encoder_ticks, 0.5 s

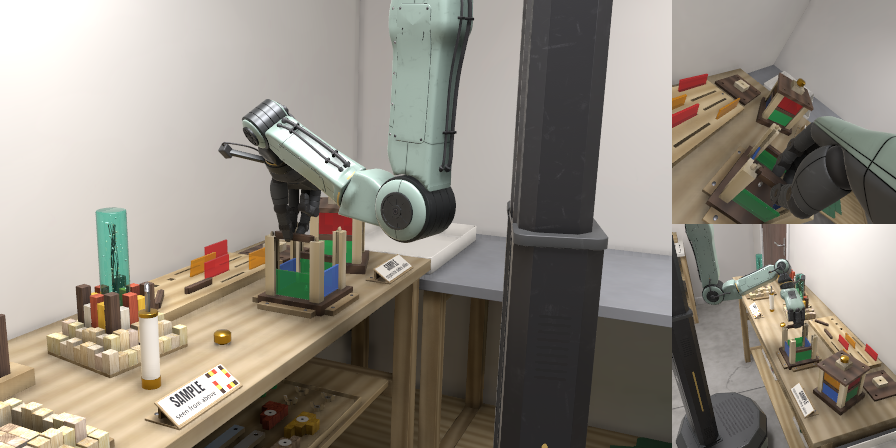R joints 29 -5 120 -38 -100 64, 355 -292 141, 0 -4 -100, -25 -97 3, 8, tips 20 42 149, 30 69 150, 8 69 150, -13 51 68. Torso joints 834. Base. Camera -4 1083 467, 19 -96 -21, -98 -19 1
2381,1992,3409,1616,910,2774,8,20,42,149,30,69,150,8,69,150,-13,51,68,834,0,0,2048

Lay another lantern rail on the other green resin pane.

2380,1989,3383,1615,925,2796,0,22,59,143,28,59,146,7,62,146,-13,51,68,834,0,0,2048
